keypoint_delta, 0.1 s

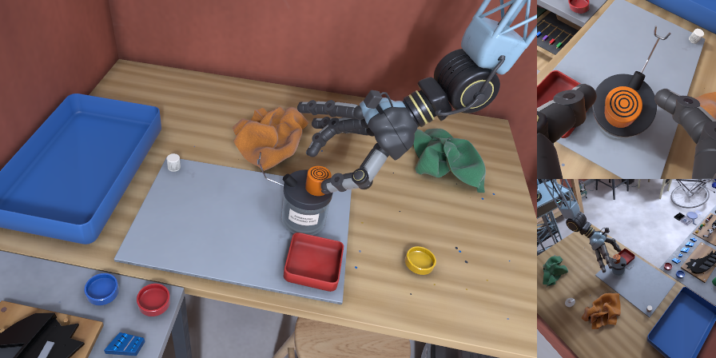R 138 583 650, -78 61 -13, -24 -11 96, 63, tips 0 -45 176, 30 125 157, 0 42 178, -30 125 157. Camera 749, 4 69 72, 100 -6 0

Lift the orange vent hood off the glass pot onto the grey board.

R502510496491498528507502489t500512500i500500501m500488500r500500501
